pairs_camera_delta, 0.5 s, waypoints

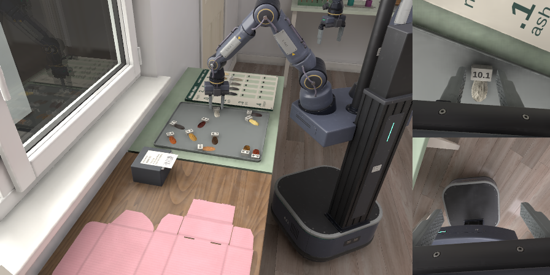R 628 -498 1703, 0 82 57, 94 -21 29, 110. L 48 -147 1577, 1 82 58, 100 -3 2, 42. Base. Camera 815, 0 -82 -58

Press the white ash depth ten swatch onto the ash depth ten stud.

R: position x=+1 y=+0 z=+0 | L: position x=+0 y=+8 z=+6 rotation rx=+0.0 ry=-0.1 rz=+0.1 grip=-19 | base forward=+0 left=+0 turn_left=+0.0
